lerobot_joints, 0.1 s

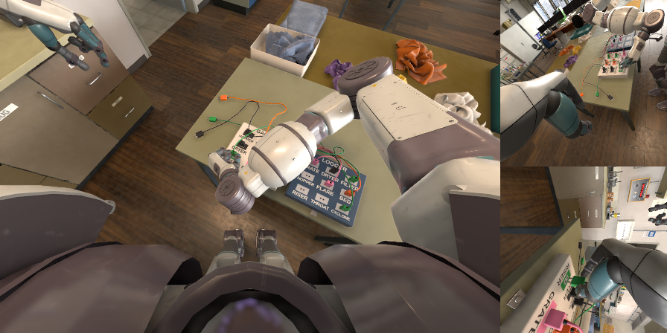R joints 77 15 -125 133 -10 -103 47, 381 72 93, 71 -35 -61, 44 90 0, 10, tips 23 37 153, 23 78 155, 9 56 79. L joints 47 74 -25 100 110 -85 -55, 555 462 352, 0 1 -100, -26 96 1, 19, tips 21 -31 153, 22 -86 155, 9 -55 93. Torso joints 562. Base. Head 0 69. Camera 93 1 696, 36 0 -93, 0 -100 0
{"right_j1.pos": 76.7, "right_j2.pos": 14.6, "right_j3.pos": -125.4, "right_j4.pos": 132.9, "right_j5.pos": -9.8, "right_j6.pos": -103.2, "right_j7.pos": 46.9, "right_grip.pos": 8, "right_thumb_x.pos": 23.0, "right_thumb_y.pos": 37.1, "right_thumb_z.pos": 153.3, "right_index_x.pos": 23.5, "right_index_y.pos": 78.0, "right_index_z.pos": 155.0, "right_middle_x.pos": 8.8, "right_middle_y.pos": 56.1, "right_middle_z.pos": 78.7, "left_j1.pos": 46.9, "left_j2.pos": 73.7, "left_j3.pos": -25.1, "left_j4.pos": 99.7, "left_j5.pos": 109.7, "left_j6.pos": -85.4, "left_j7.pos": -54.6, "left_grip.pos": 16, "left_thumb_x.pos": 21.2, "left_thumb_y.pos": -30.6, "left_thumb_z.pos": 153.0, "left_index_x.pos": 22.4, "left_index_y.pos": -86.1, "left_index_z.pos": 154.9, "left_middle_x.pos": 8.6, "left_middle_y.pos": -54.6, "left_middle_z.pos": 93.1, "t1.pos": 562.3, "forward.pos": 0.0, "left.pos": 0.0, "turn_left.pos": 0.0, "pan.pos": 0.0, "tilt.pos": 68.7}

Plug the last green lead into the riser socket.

{"right_j1.pos": 75.3, "right_j2.pos": 15.6, "right_j3.pos": -124.9, "right_j4.pos": 132.7, "right_j5.pos": -11.8, "right_j6.pos": -102.5, "right_j7.pos": 45.3, "right_grip.pos": 0, "right_thumb_x.pos": 23.3, "right_thumb_y.pos": 44.3, "right_thumb_z.pos": 151.9, "right_index_x.pos": 24.5, "right_index_y.pos": 71.0, "right_index_z.pos": 153.3, "right_middle_x.pos": 8.8, "right_middle_y.pos": 56.2, "right_middle_z.pos": 78.8, "left_j1.pos": 47.0, "left_j2.pos": 73.7, "left_j3.pos": -25.1, "left_j4.pos": 99.7, "left_j5.pos": 109.7, "left_j6.pos": -85.5, "left_j7.pos": -54.6, "left_grip.pos": 17, "left_thumb_x.pos": 21.3, "left_thumb_y.pos": -29.7, "left_thumb_z.pos": 153.6, "left_index_x.pos": 22.2, "left_index_y.pos": -85.8, "left_index_z.pos": 154.8, "left_middle_x.pos": 8.5, "left_middle_y.pos": -54.7, "left_middle_z.pos": 93.3, "t1.pos": 561.7, "forward.pos": 0.0, "left.pos": 0.0, "turn_left.pos": 0.0, "pan.pos": 0.0, "tilt.pos": 68.6}
